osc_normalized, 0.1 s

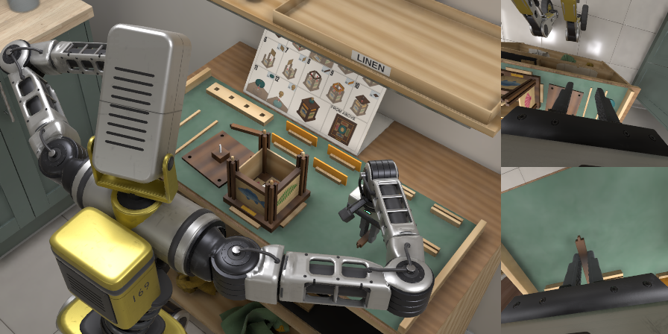R 426 -317 65, 1 0 -100, 12 99 0, 13. L 278 222 211, 0 0 -100, 10 100 0, 42. Base. Camera -451 -618 1235, 55 40 -73, 59 -81 0

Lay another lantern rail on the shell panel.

[-0.015, 0.150, 0.096, -0.014, -0.020, 0.000, 1.00, 0.000, 0.000, 0.000, 0.000, 0.000, 0.000, 0.24, 0.000, 0.000, 0.000]
